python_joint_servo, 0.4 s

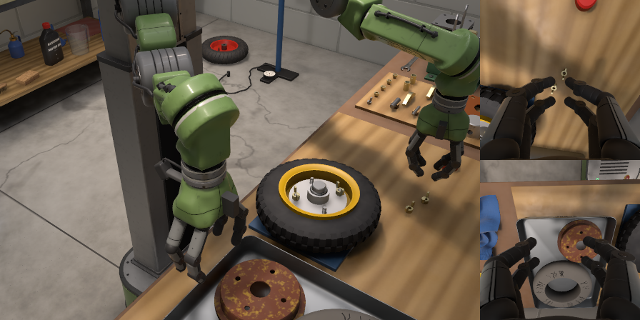R joints 38 -4 57 63 112 158 -16, 426 -465 978, 0 1 -100, 1 100 1, 72, tips 19 -44 147, 18 44 147, -18 44 147, -18 -44 147. L joints -18 32 34 25 36 -112 -114, 617 23 910, -1 1 -100, 98 19 -1, 14, tips 19 15 146, 18 -16 147, -18 -15 146, -18 15 146. Torso joints 781. Base. Camera 770 -876 1566, -45 65 -61, 82 57 0
right.servo_j([0.665, -0.065, 0.993, 1.101, 1.954, 2.753, -0.279])
right.gripper.move(0.072)
right.move_thumb(0.019, -0.044, 0.147)
right.move_index(0.018, 0.044, 0.147)
right.move_middle(-0.018, 0.044, 0.147)
right.move_ring(-0.018, -0.044, 0.147)
left.servo_j([-0.315, 0.562, 0.598, 0.435, 0.635, -1.954, -1.997])
left.gripper.move(0.014)
left.move_thumb(0.019, 0.015, 0.146)
left.move_index(0.018, -0.016, 0.147)
left.move_middle(-0.018, -0.015, 0.146)
left.move_ring(-0.018, 0.015, 0.146)
torso.move(0.781)
base.move(0.000, 0.000, 0.000)

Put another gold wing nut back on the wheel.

right.servo_j([0.666, -0.065, 0.994, 1.100, 1.953, 2.754, -0.280])
right.move_thumb(0.019, -0.043, 0.147)
right.move_ring(-0.018, -0.043, 0.147)
left.servo_j([-0.290, 0.606, 0.518, 0.449, 0.615, -1.915, -2.243])
left.gripper.move(0.015)
left.move_thumb(0.019, 0.014, 0.146)
left.move_ring(-0.018, 0.016, 0.147)
